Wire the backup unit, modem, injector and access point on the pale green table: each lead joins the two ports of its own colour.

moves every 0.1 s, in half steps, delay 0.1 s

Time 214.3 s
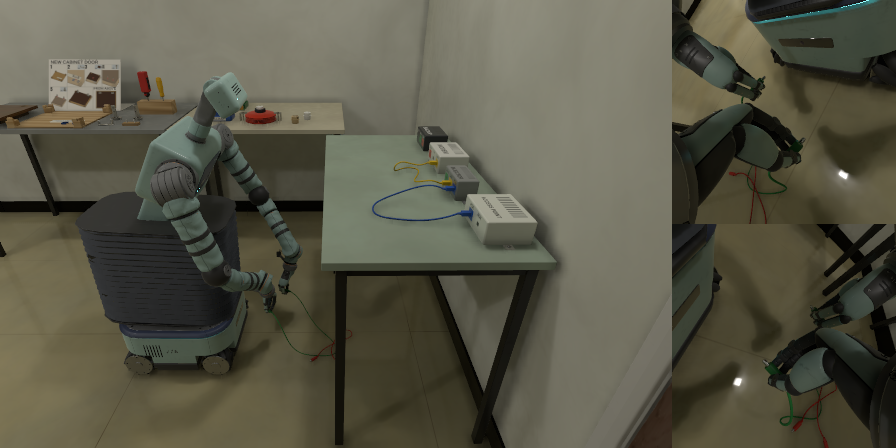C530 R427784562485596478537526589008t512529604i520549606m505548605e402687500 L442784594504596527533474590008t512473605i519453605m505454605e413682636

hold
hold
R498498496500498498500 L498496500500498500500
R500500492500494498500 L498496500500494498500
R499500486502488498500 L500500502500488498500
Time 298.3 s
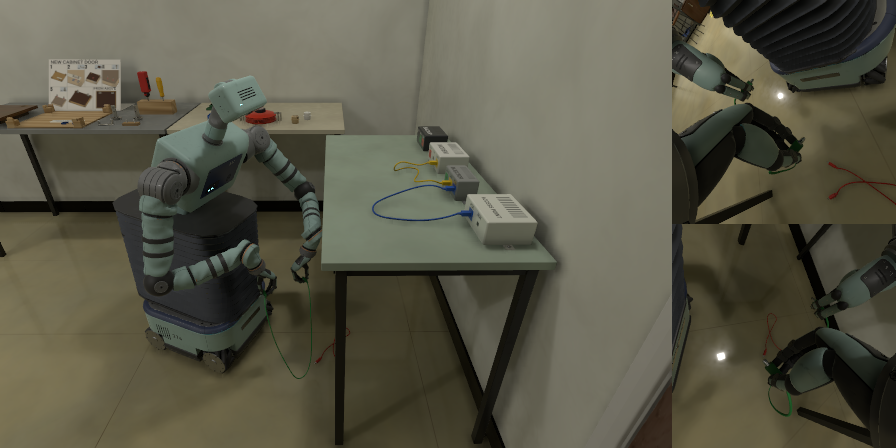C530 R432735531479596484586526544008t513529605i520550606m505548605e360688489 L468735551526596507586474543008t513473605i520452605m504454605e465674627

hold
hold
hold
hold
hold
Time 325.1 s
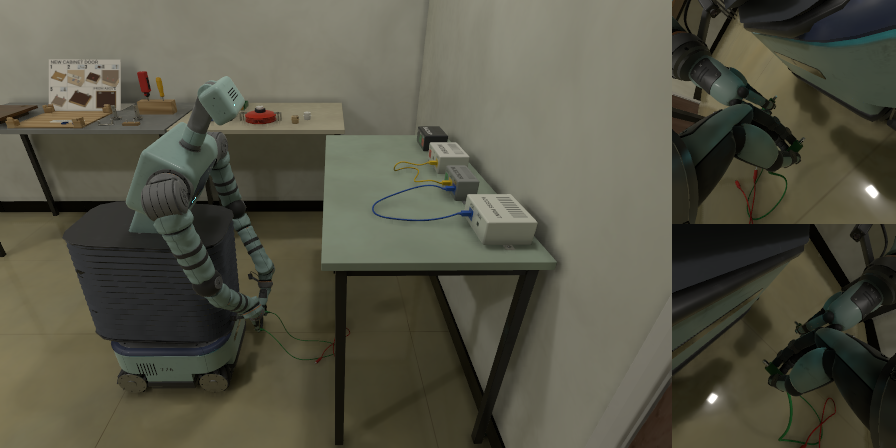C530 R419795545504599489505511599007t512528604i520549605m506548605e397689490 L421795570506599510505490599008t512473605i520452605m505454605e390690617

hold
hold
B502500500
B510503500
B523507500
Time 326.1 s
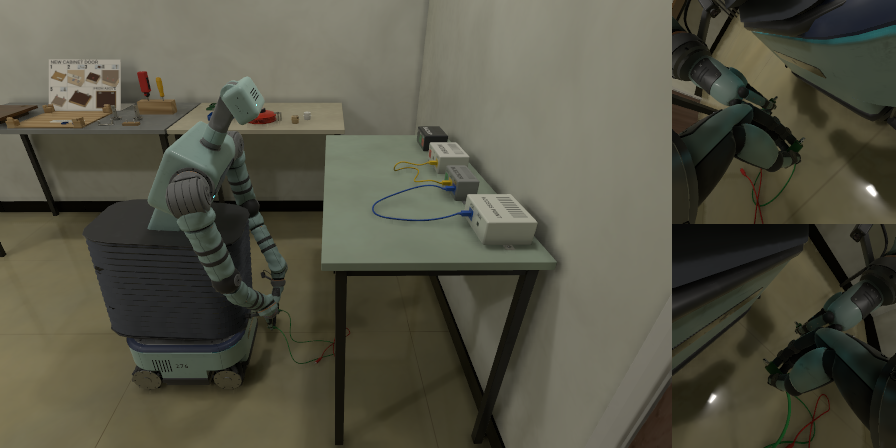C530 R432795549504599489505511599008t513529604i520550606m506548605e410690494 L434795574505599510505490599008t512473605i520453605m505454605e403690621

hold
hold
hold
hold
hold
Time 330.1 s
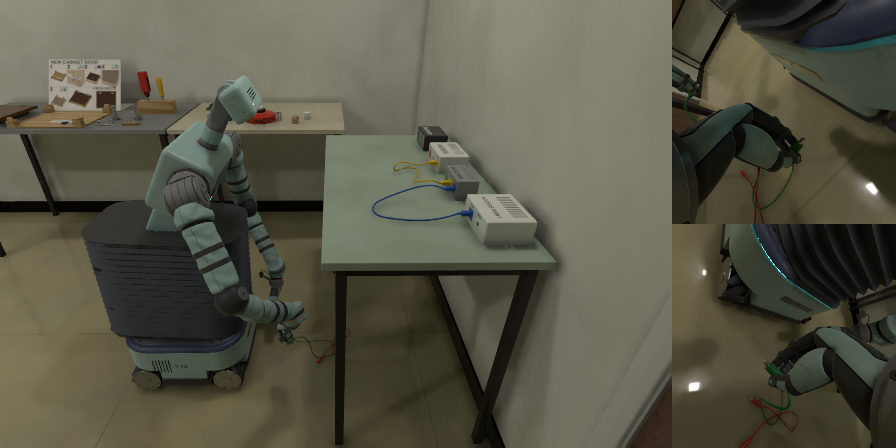C530 R457772506525597502429517569008t512529604i520549605m505548605e427675455 L432795574506599510506489599008t513473605i520453605m505454605e402690621

R510486471506482496500
R511486473506484496500
R511488477504488496500
R507492482502490498500
R503494490502494498500
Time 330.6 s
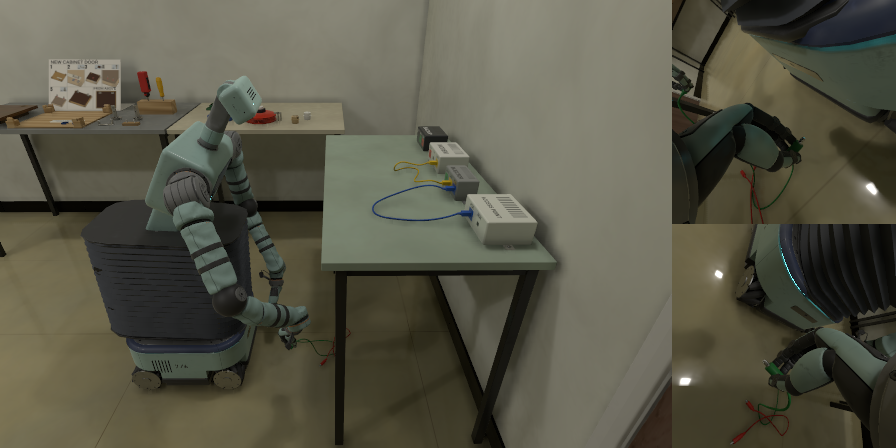C530 R460769499528595510421517558008t512529604i520549605m505548605e427672450 L432795574506599510506489599008t513473605i520453605m505454605e402690621

hold
hold
R498496500
Rt501512496m500494498
hold
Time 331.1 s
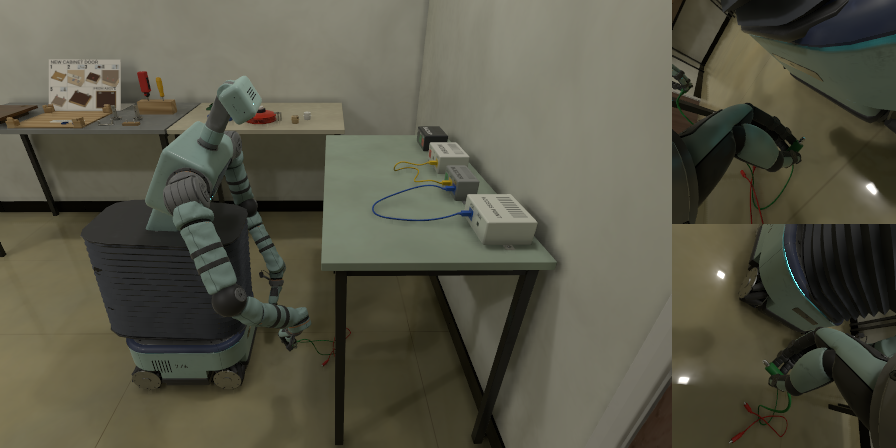C530 R460769498529595511420517557008t512529604i520549605m505548605e427672450 L432795574506599510506489599008t513473605i520453605m505454605e402690621

R496500506500502500500 L498498500
R491504515498508502500 L496498500
R481512525496516504500 L494496500
R476518535496522504500
R472522542494526506500 L496496500
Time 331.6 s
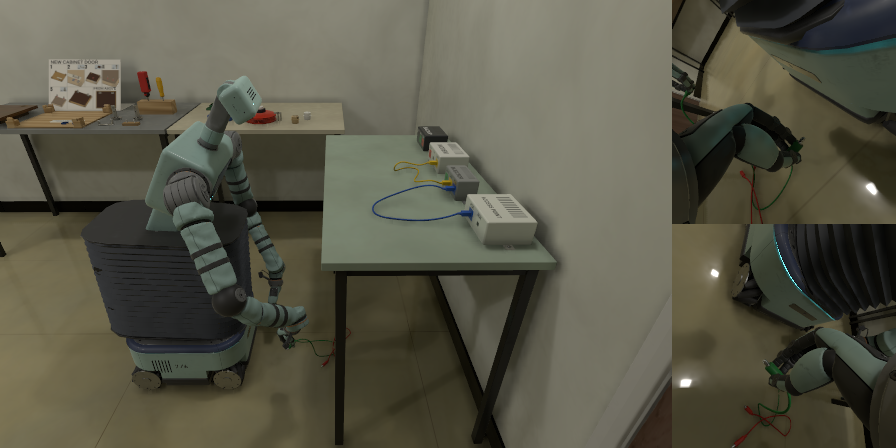C530 R457771502527596507425517564008t512529604i520549605m505549606e426674452 L431795574506599510506489599008t513473605i520453605m505454605e401690621

R469524546494528508500 L496496500
R467526548496528508500 L496496500
R467526548496528506500 L496496500
R469524546496528506500 L494498500
R471524546496528508500 L494498500
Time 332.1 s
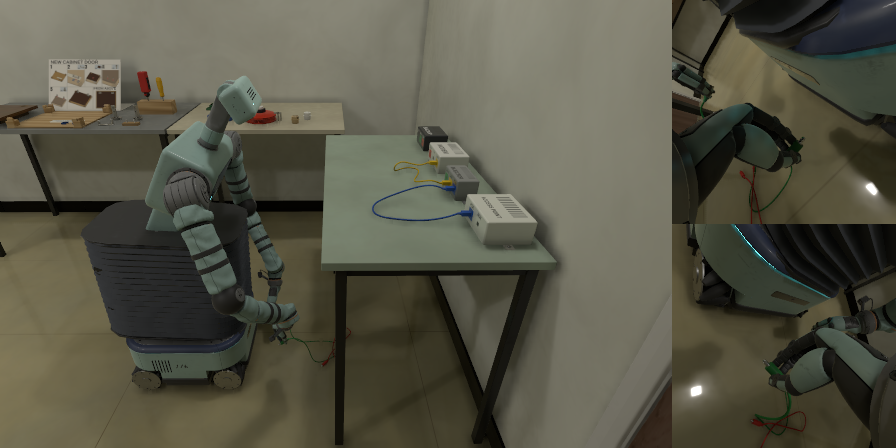C530 R449779515521598496443515581008t512529604i520549605m505549606e423680460 L430795574506599510506489599008t513473605i520453605m505454605e401690621

R472522540496524508500 L496496500
R478516531498520506500 L496496500
R485508521500514502500 L494496498
R491504513500508500500 L494496498
R489502517500508502500 L496496500
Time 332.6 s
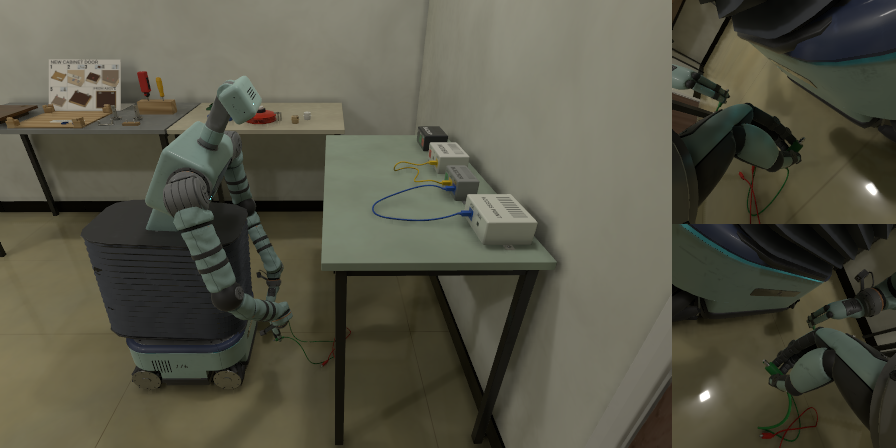C530 R443785523514599491458514590008t512529604i520549605m505549606e419684468 L429795574506599510506489599008t513473605i520453605m505454605e400690621

R485504523500512502500 L496496500
R478510533500518500500 L496498500
R472514544500524500500 L496498500
R469516548502526502500 L498496500
R467516550502526502500
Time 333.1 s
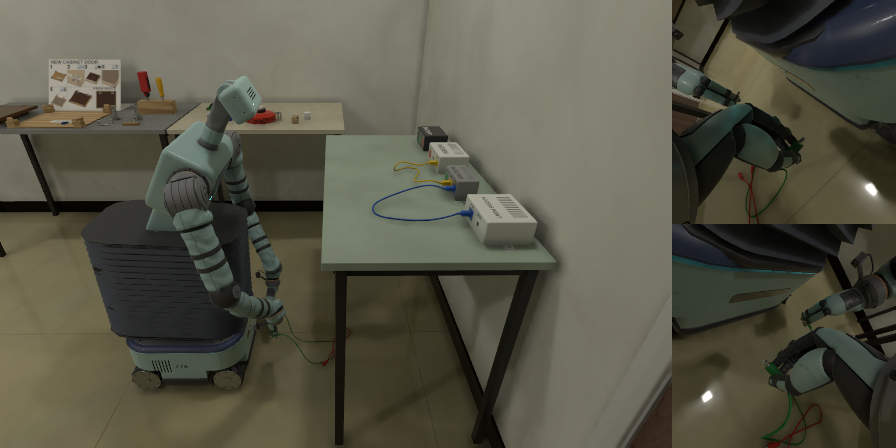C530 R437788532511599490474513596008t512529604i520549605m505549606e416687474 L428795574506599510506489599008t513473605i520453605m505454605e399690622

R469516550502528502500t502511496i500496499m499493496
R469514550502528502500
R469514548502526502500
R472512542502522500500
R480508529500516500500
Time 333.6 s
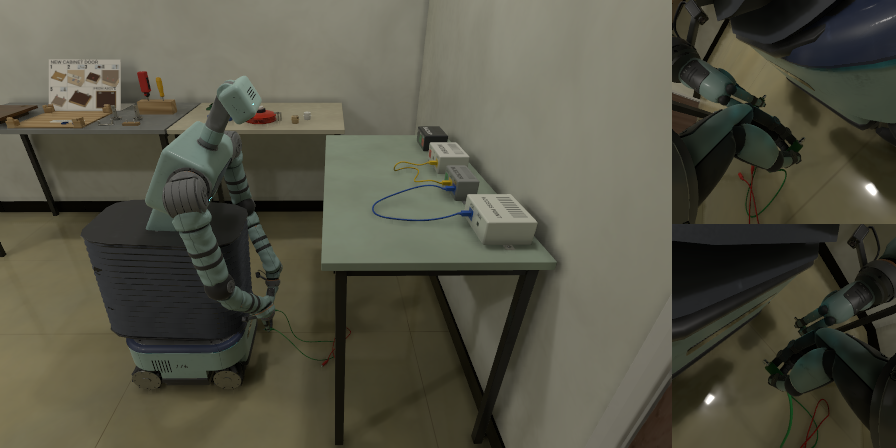C530 R429794545506599489499511599008t513529604i520550606m505548605e408690486 L428795574506599510506489599008t513473605i520453605m505454605e399690622

R487502519500510500500
R492500508
hold
R500496500500500500500
hold
hold
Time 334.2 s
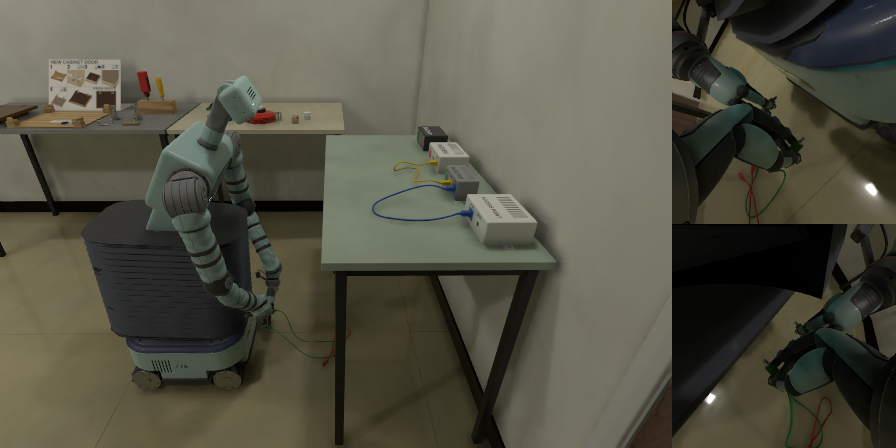C530 R426795549505599489505511599008t513529604i520550606m505548605e405690492 L428795574506599510506489599008t513473605i520453605m505454605e399690622

hold
R500496498
R502496498 Lt499487496i499505498
hold
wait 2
B496501500
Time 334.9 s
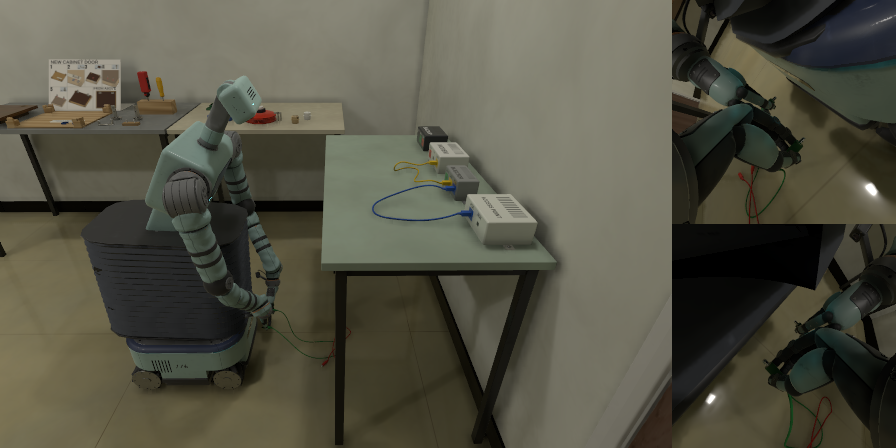C530 R427795549505599489505511599008t513529604i520550606m505548605e405690492 L428795574506599510506489599008t512473605i519453605m505454605e399690622

B485504500
B471509500
B459513500
B451515499
B449515499
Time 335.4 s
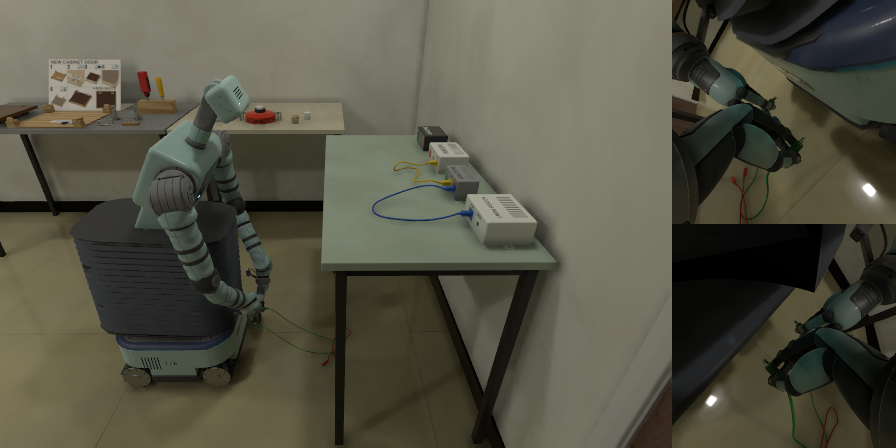C530 R412795553505599489505511599008t513529604i520550606m505548605e394690495 L414795578506599510506489599008t512473605i519453605m505454605e388690625

Rt500511497i499495498m500494498 B453514500
B463511500
B476507500
hold
hold
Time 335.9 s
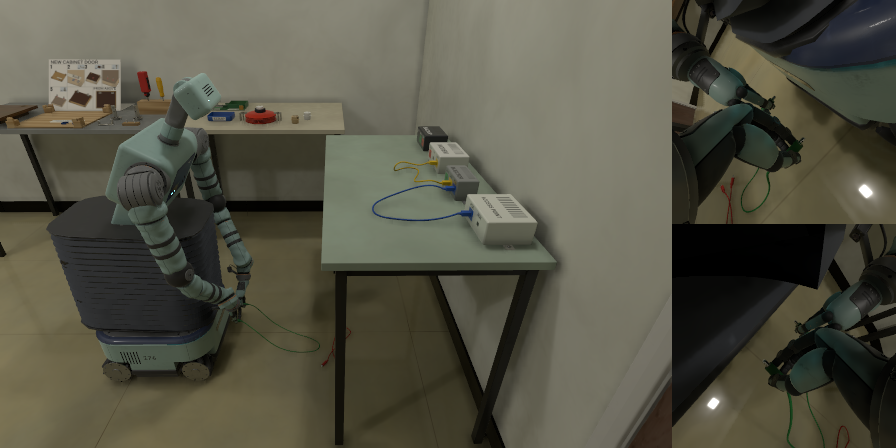C530 R392795559505599489505511599008t512529604i520549605m505549606e371690502 L394795584506599510506490599008t512473605i519453605m505454605e365690631

hold
hold
hold
hold
hold
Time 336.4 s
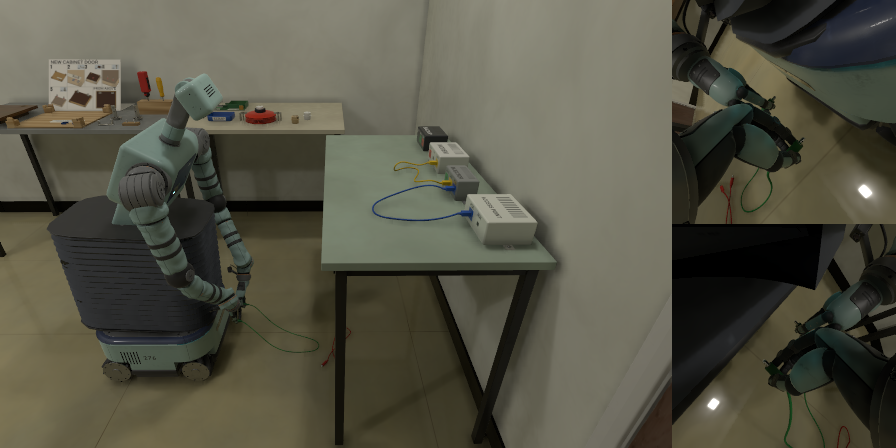C530 R393795558505599489505511599008t512529604i520549605m505549606e371690502 L394795584506599510506489599008t512473605i519453605m505454605e365690631

hold
B498503498
B492510493
B485521486
B478531479
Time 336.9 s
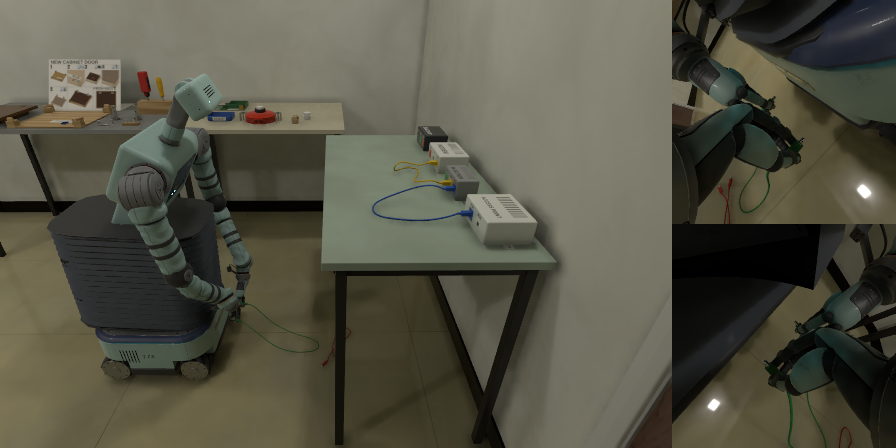C530 R390795560504599489507510599008t512529604i520549605m505549606e369690503 L392795585506599511507489599008t512473605i519453605m505454605e364690633

B472539473
B468544469
B466549467
B465551466
B465550466
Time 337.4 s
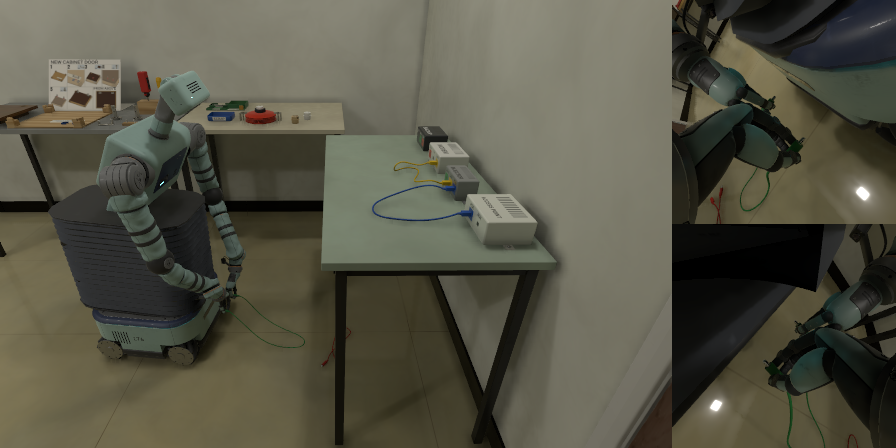C530 R374795576503599489518510598008t512529604i520549605m505549606e348690520 L379795601507599510518489598008t512473605i519453605m505454605e357690650

B467547467
B471541471
B476534476
B481526482
B488516489
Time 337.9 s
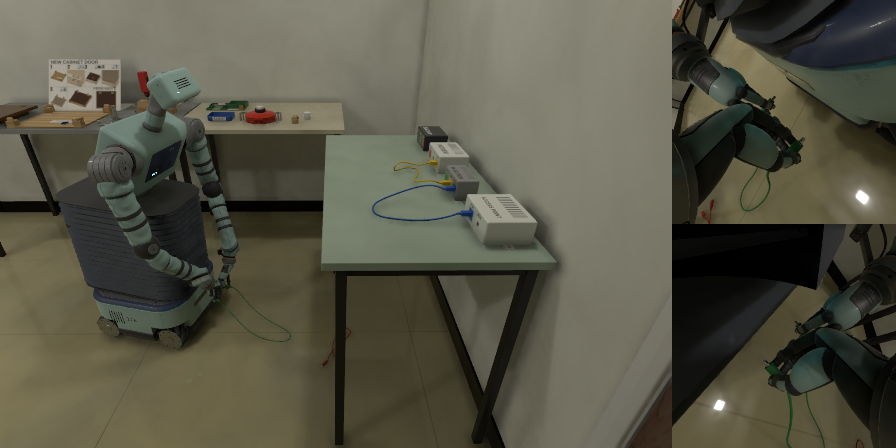C530 R360795593502599488529511595008t512529604i520549605m505549606e327690542 L367795617508599508529490595008t512473605i519453605m505454605e351690669

hold
hold
B500500500
hold
hold
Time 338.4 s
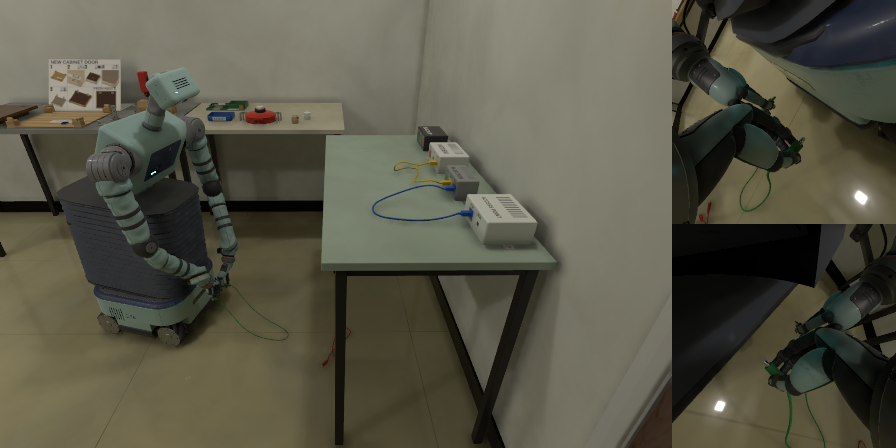C530 R358795595502599488530511595008t512529604i520549605m505549606e324690546 L366795619508599509530489595008t512473605i519453605m505454605e350690673

R498496498t502512496m500493496 L498498498
R498500494498500500500 L498500492502500498500
R497504488494500500500 L497502484506500496500
R495508482490500501500 L495508476508502496500
R495512476488500499500 L492512472510502493500
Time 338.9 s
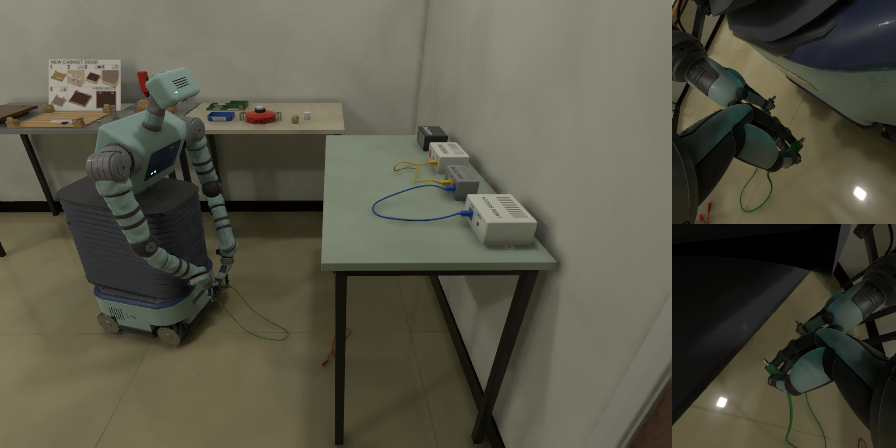C530 R358796593502599485530514595007t513529604i520549605m505548605e323690546 L366796617510599511530486594008t512473605i519453605m505454605e350690671

R493512474488500499500 L492512468512502491500
R495512474488502499500 L492512466510502491500
R495512474488502501500 L492512468510500493500
R495510480490500501500 L495508474508500496500
R497504490 L497502482506500496500
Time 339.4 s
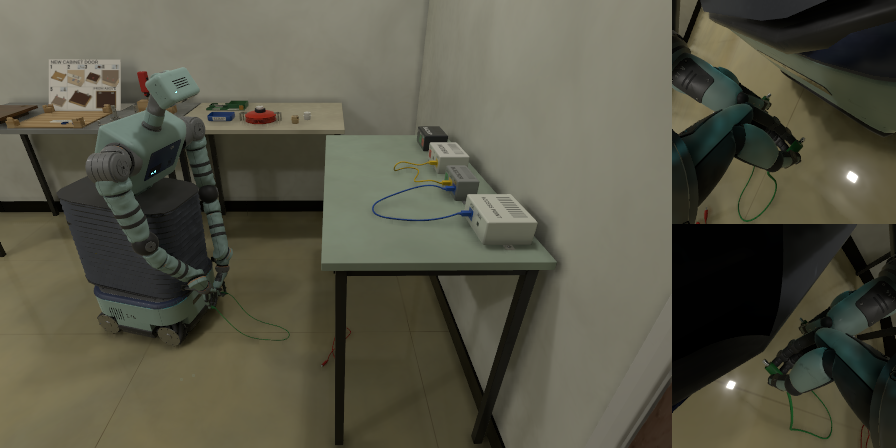C530 R356801586501597475530524592007t513529604i520549605m505548605e323690549 L364801609517597520530476592008t512473605i519453605m505454605e350691657

R502500498 L497498488
R502498504496500500500
R502496506496500500500 L500496494
hold
hold
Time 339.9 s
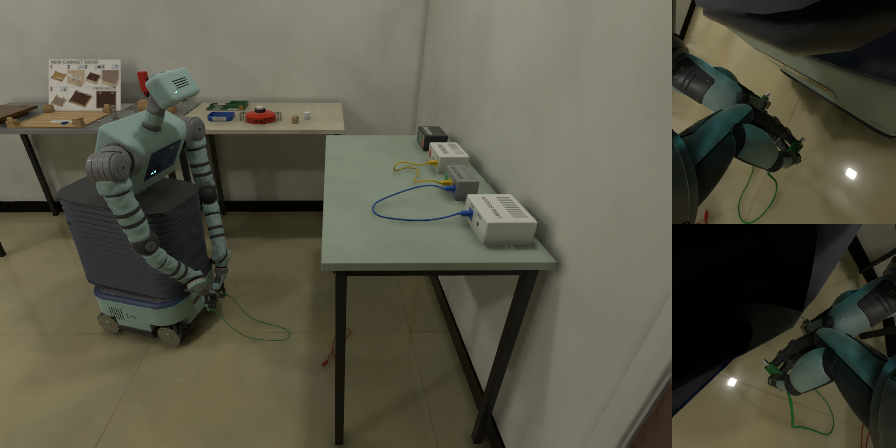C530 R356802584502596473531525592007t513529604i520549605m505548605e323690549 L364801608518596521530475592008t512473605i519453605m505454605e350690653

hold
R502496506 B508502500
B521505500
B535509500
B546511501
Lt501487497i500504499 B551512501
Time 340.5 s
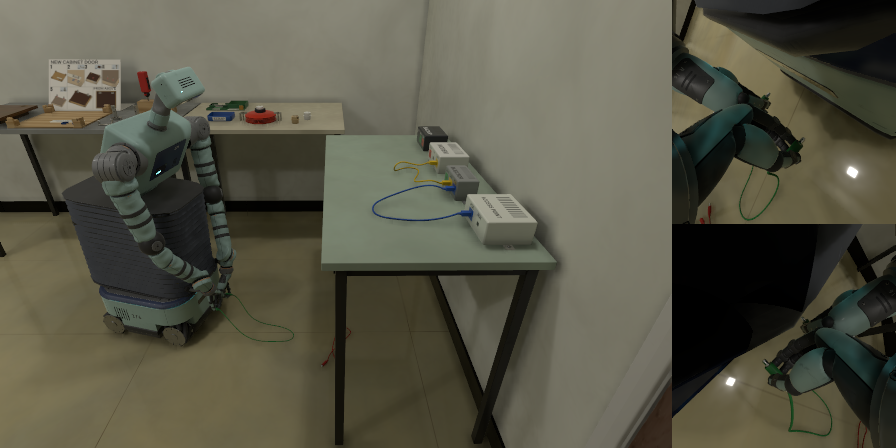C530 R364801584502596474531525592007t513529604i520549605m505548605e332690549 L372801608518596521530475592008t512473605i519453605m505454605e359690653

B549512500
B541510500
B529507500
B514503500
hold
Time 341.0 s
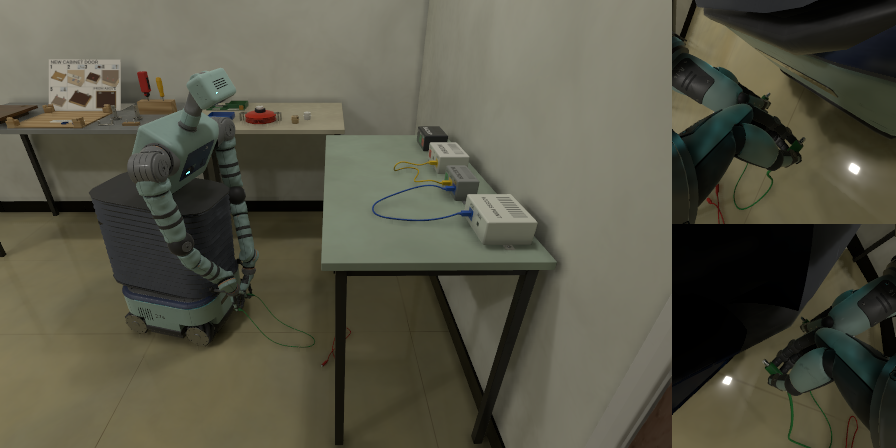C530 R389802584501596473530525592007t513529604i520549605m505548605e356690548 L397802608518596520530475592008t513473606i520453605m505454605e383690653

hold
hold
Rt500512496m500494497
hold
hold
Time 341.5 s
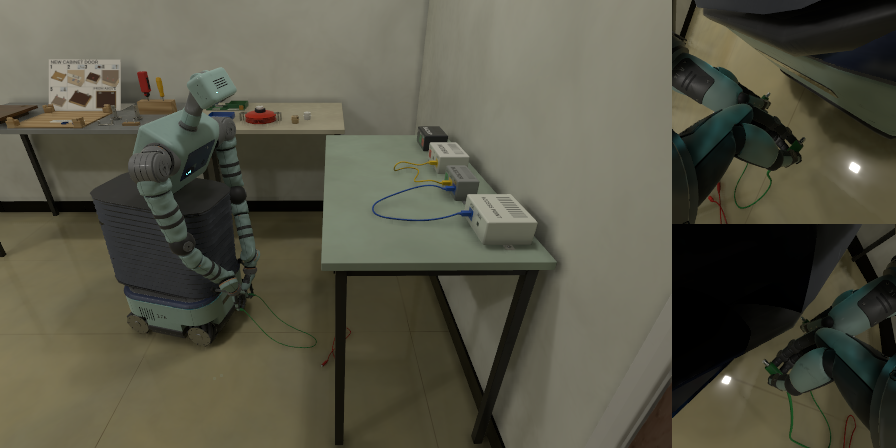C530 R390802584502596473530525592007t513529604i520549605m505548605e357690548 L398801608518596521530475592008t513473606i520453605m505454605e384690653

hold
hold
B508500500
B522499500
B537499500
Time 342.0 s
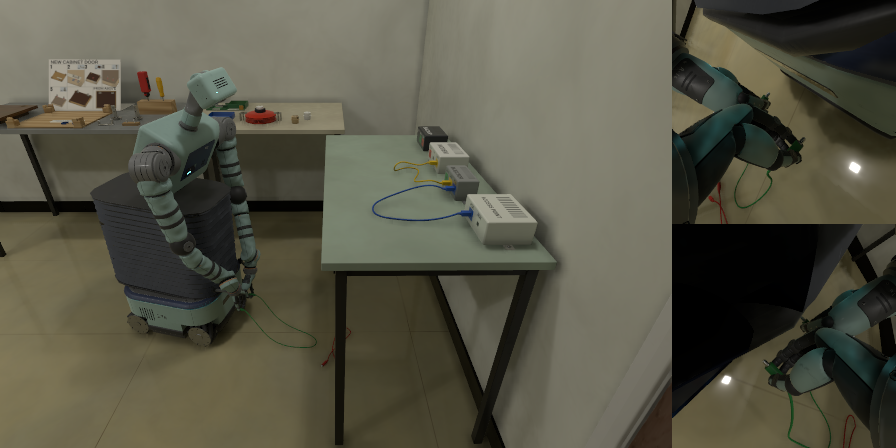C530 R391801584502596473531525592008t512529604i520549605m506549605e358690548 L399801607518596520530475592008t513473606i520453605m505454605e385690653

B547499501
B551498501
B549498501
B540499500
B527499500
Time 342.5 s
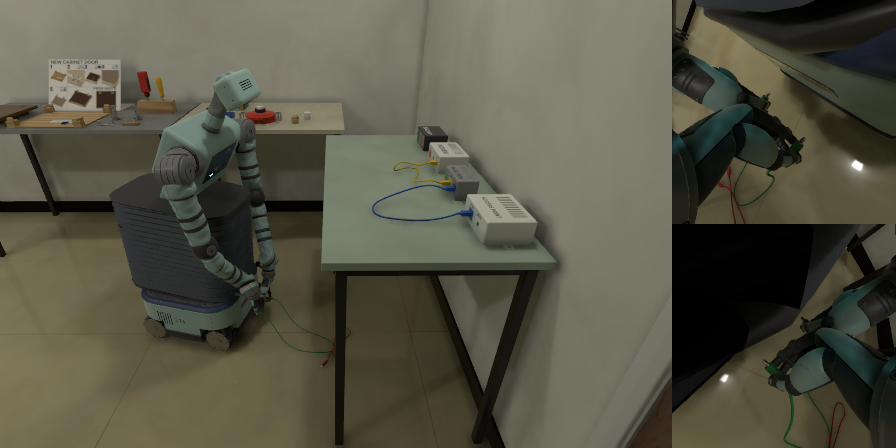C530 R415802577501596474530525592008t512529604i520549605m506549605e382690542 L422801601518596521530475592008t513473606i520453605m505454605e409690646

Rt502512496 L498494496
hold
hold
hold
hold
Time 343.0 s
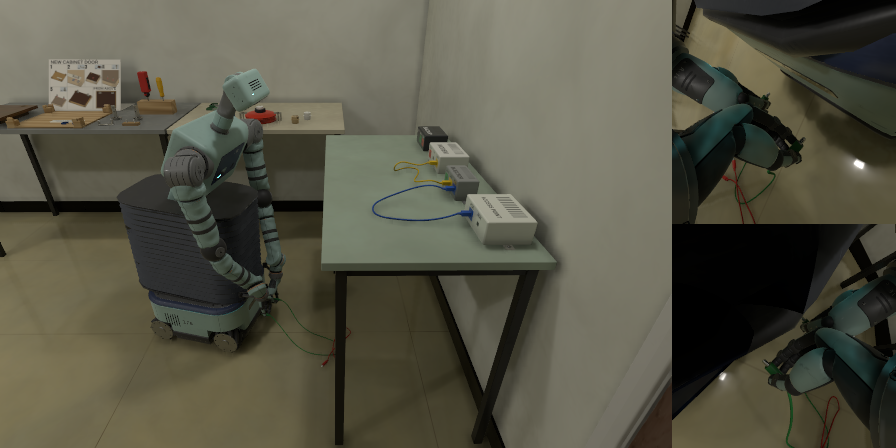C530 R421801575502596473530525592008t513529604i520549605m506549605e388690540 L429801599518596520530475592008t513473606i520453605m505454605e415690644

hold
hold
hold
B504499500
B516497500
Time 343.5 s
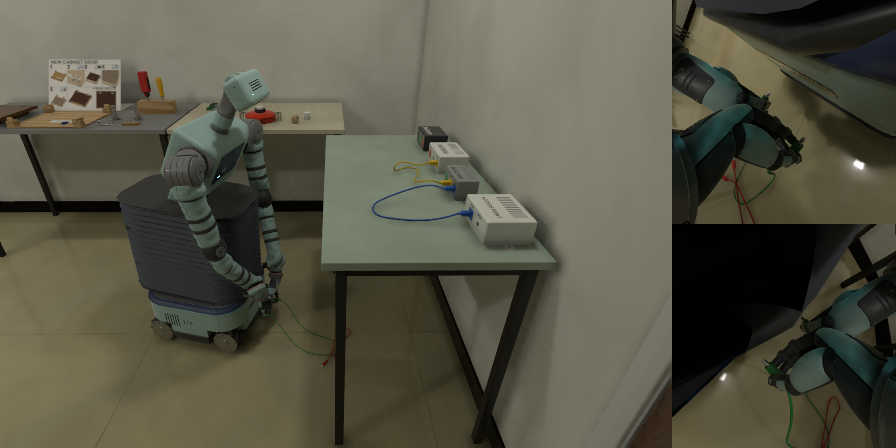C530 R421802575502596473530525592008t513529604i520549605m506549605e389690540 L429801599518596521530475592008t513473606i520453605m505454605e415690644

B530494500
B535493500
B530494500
B516497500
hold
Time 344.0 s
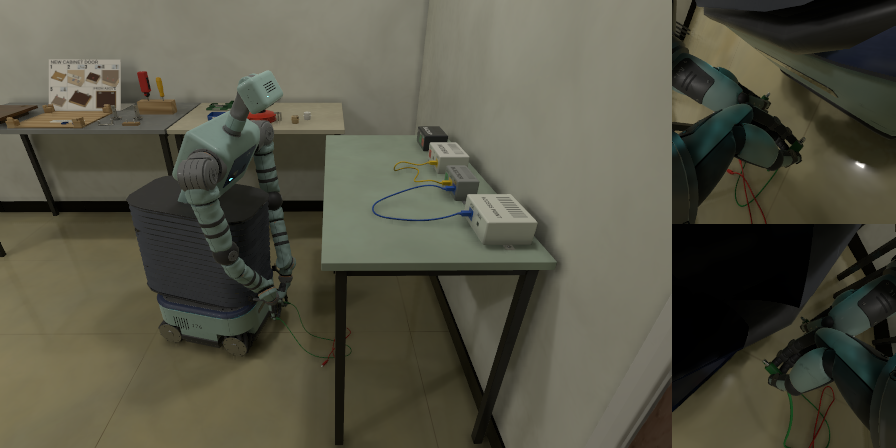C530 R434802569501596474530525592008t513529604i520549605m506549605e402690534 L442802593517596521530475592008t513473606i520453605m505454605e428690638

L498492496502500498500
hold
hold
hold
hold
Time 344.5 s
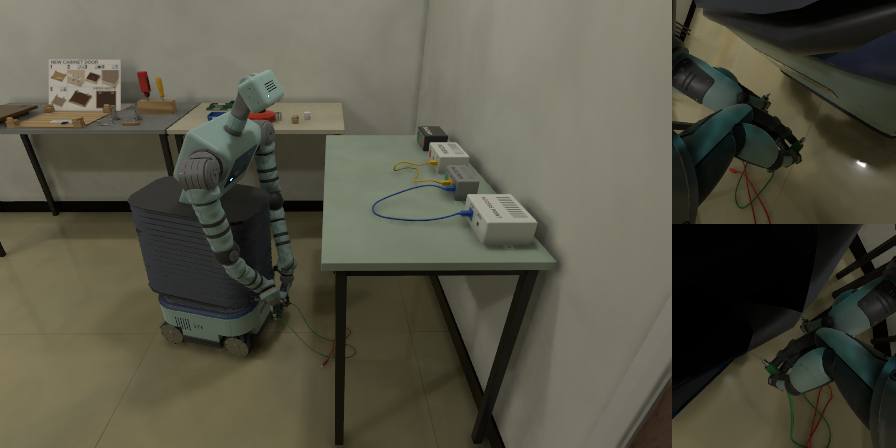C530 R435802569502596473530525592008t513529604i520549605m506549605e402690533 L442801593518596521530475592008t513473606i520453605m505454605e429690638

hold
hold
B507500500
B520499500
B531499500
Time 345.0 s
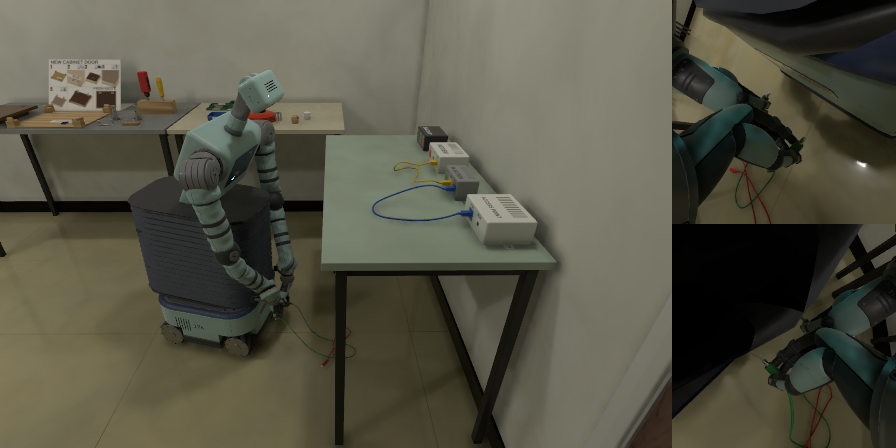C530 R436801569502596473530525592008t513529604i520549605m506549605e403690533 L443801593518596520530475592008t513473606i520453605m505454605e430690638

B531499500
B521499500
hold
hold
hold
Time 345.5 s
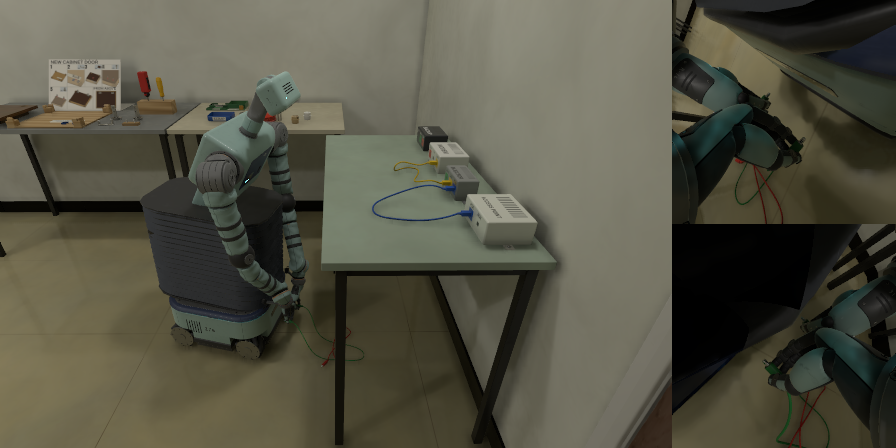C530 R448802565501596474530525592008t513529604i520549605m506549605e415690530 L455802589518596521530475592008t513473606i520453605m505454605e442690634

hold
hold
hold
Lt499487496i498505498m500507497
hold
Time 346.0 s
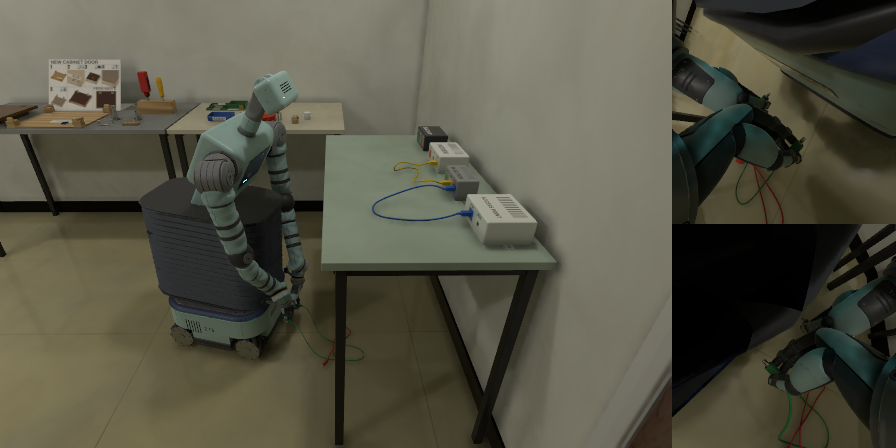C530 R447802565502596473530525592008t513529604i520549605m506549605e415690530 L455801589518596521530475592008t513473606i520453605m505454605e441690634

hold
L502496494
L506496494
L510494491502502500500
L513492489504504500500
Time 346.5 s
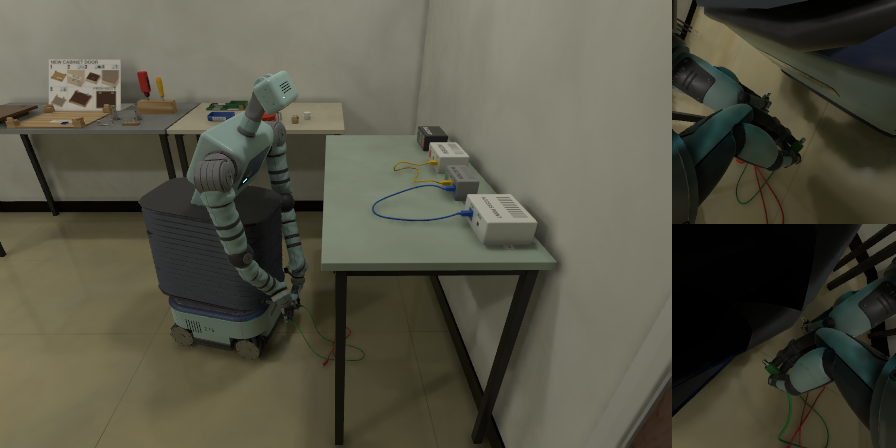C530 R447802565502596473530525592008t513529604i520549605m506549605e415690530 L456801589518596520530475592008t512473605i519453605m506454605e442690634

L519492489504504500500
L521492489502504498500
L521492489
L523490489502502500500
L521492489502504500500
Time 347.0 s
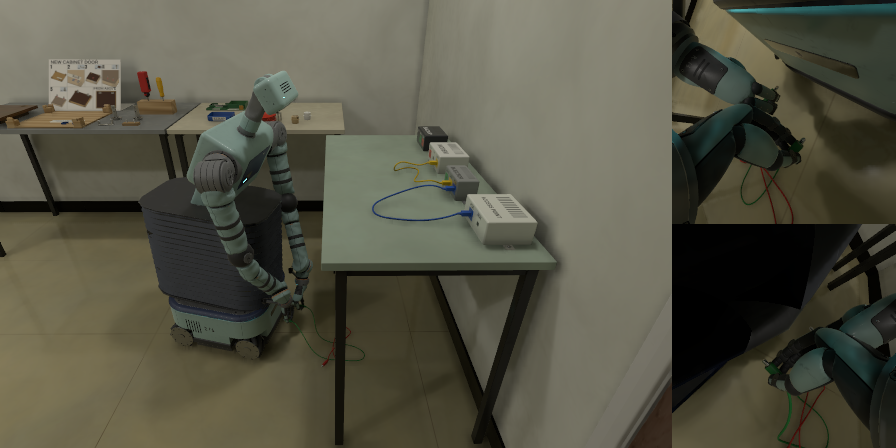C530 R447802566502596473530525592008t513529604i520549605m506549605e415690531 L461800586519596520533474591008t512473605i519453605m506454605e445689631

L522492491502504500500
L520490493502504500500
L516490493
L512492495
L506494498
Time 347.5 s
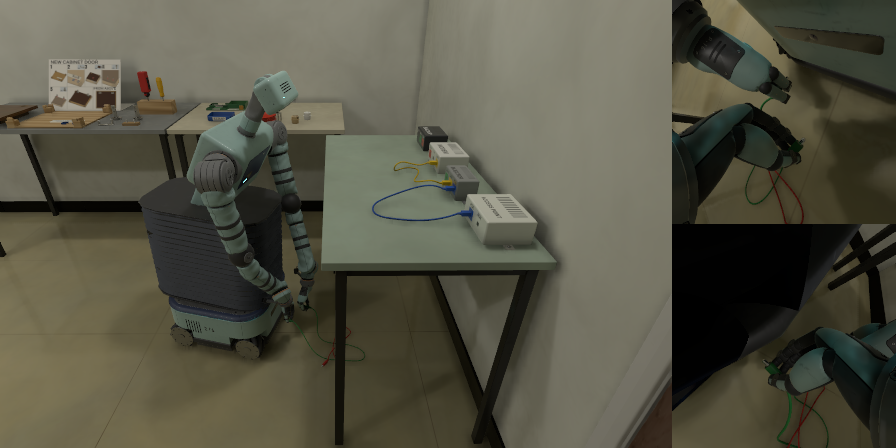C530 R448802566502596472530526592008t513529604i520549605m506549605e415690531 L466799584519596521536473589008t512473605i519453605m506454605e450687625

L502494500500502500500t501487496i500504499m499507496
hold
hold
hold
R498494494500498500500
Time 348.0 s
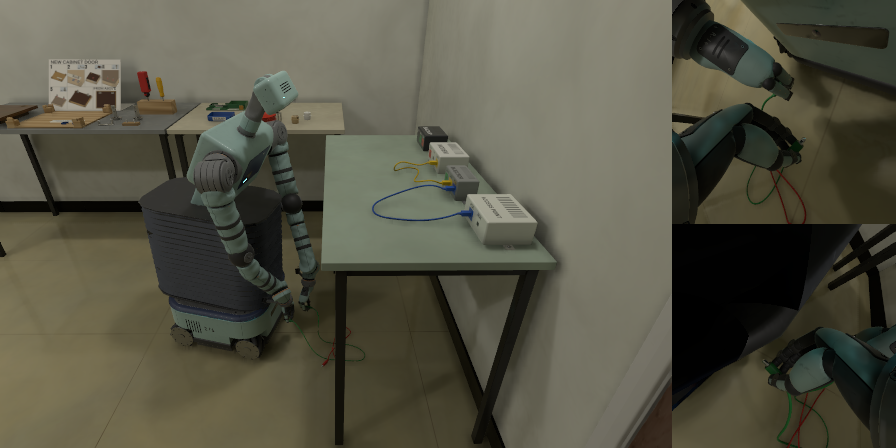C530 R448802566502596472530526592008t513529604i520549605m506549605e415690531 L467799583520596521537473589008t513473605i520453605m506454605e451686623

R499494488500494500500
R499496478500490500500
R498494468500488500500
R498492460500486500500
R498492456500484500500
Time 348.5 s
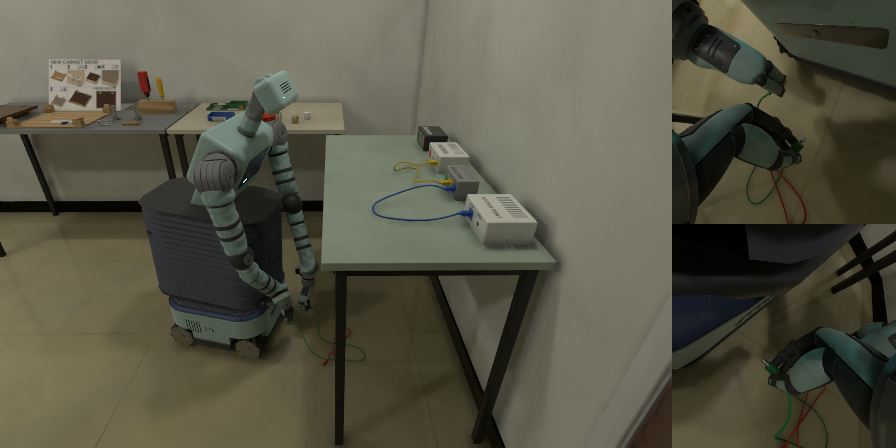C530 R448801561503596473524526594008t513529604i520549605m506549605e415690526 L467799583520596521537473589008t513473605i520453605m506454605e451686623

R498494456500482500500
R498494456500482498500
R498492456500484498500
R498492456500484500500
R497492454500482500500
